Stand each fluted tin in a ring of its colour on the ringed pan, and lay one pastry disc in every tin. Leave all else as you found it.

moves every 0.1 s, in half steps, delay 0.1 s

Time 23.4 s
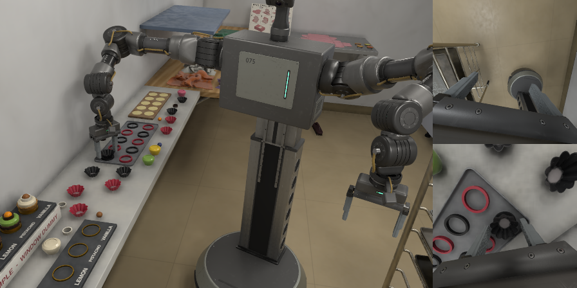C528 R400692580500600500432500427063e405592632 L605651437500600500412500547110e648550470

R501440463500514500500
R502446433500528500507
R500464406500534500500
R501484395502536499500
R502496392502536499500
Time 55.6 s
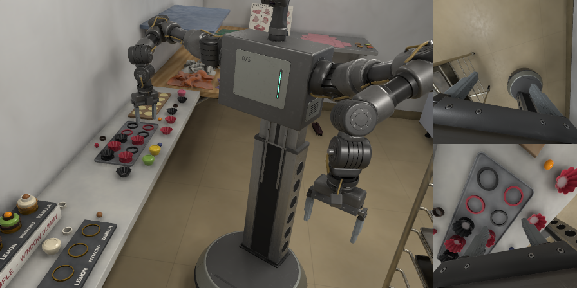C528 R430679640500600500581500559070e442588695 L574651432500600500422500563110e623550456

R501500502 B500500424
B500500422
B500500422
B500500424
B500500429
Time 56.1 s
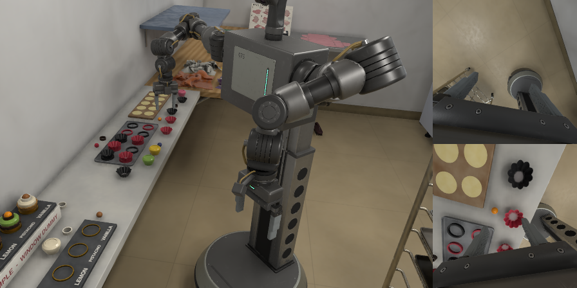C528 R449679676500600500594500534070e476588725 L528651435500600500443500582110e581550444

B500500437
B500500444
L503500499 B500500453
R498498499 B500500463
L504500497 B500500475
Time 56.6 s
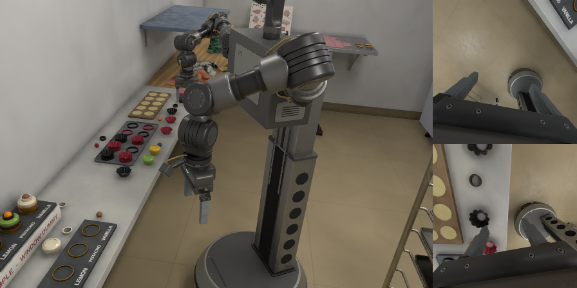C528 R471679700500600500599500511070e509588741 L493650448500600500463500593110e547550444

B500500487
R499500497 L504502497
hold
L501500498
R500500500
